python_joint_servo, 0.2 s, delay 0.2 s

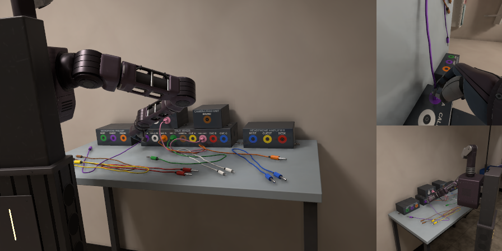R joints 57 59 -91 109 2 -24 9, 525 -167 45, 75 -19 -63, 24 97 0, 0, tips 15 33 103, 15 46 105, 5 37 53, -8 36 47, -18 35 43. Torso joints 643. Base. Camera -843 -547 363, 97 12 -19, 10 -99 -8
arm.servo_j([0.992, 1.024, -1.580, 1.894, 0.026, -0.420, 0.159])
arm.gripper.move(0.000)
arm.move_thumb(0.015, 0.033, 0.103)
arm.move_index(0.015, 0.046, 0.105)
arm.move_middle(0.005, 0.037, 0.053)
arm.move_ring(-0.008, 0.036, 0.047)
arm.move_little(-0.018, 0.035, 0.043)
torso.move(0.643)
base.move(0.000, 0.000, 0.000)

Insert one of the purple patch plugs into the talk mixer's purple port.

arm.servo_j([0.969, 1.023, -1.556, 1.899, -0.005, -0.442, 0.169])
arm.gripper.move(0.016)
arm.move_thumb(0.012, 0.019, 0.105)
arm.move_index(0.013, 0.060, 0.105)
arm.move_middle(0.005, 0.037, 0.061)
arm.move_ring(-0.008, 0.034, 0.055)
arm.move_little(-0.018, 0.034, 0.047)
